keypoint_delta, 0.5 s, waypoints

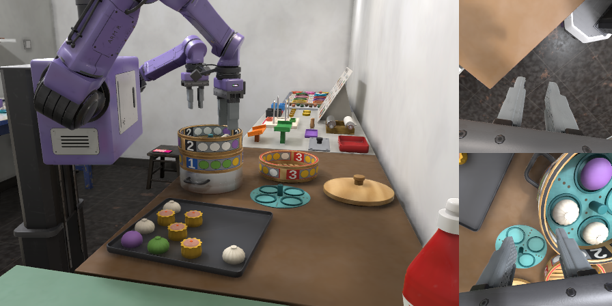R -3 201 1034, 0 100 1, -40 -1 92, 54. L -129 212 1442, 0 100 0, -92 0 -40, 29. Base. Camera 1303, 0 27 96, 100 0 0

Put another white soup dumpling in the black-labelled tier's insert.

R509563301481499492518500502 L500500500500500500500500500 B500500500
